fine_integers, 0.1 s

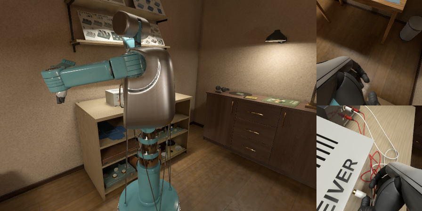R 192 -605 919, 55 3 -83, -73 -46 -50, 12, tips 18 28 107, 18 66 108, 7 44 74. L 534 -8 1026, 39 -62 -68, 1 -74 67, 13, tips 17 -27 106, 18 -67 108, 7 -44 74. Base. Camera -66 937 1276, 0 -96 -29, -100 -1 1
19205,-60473,91894,-23469,14080,-6844,1248,1758,2754,10671,1755,6641,10786,653,4364,7441,53406,-818,102622,23673,1941,4769,1314,1750,-2703,10624,1766,-6664,10756,662,-4371,7412,0,0,0

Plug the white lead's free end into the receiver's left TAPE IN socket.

18064,-59730,95093,-23458,14099,-6820,1671,1658,2354,10671,1655,7041,10786,653,4370,7462,53404,-810,102624,23674,1943,4771,1326,1682,-2754,10629,1768,-6670,10751,662,-4373,7423,-9,-17,0
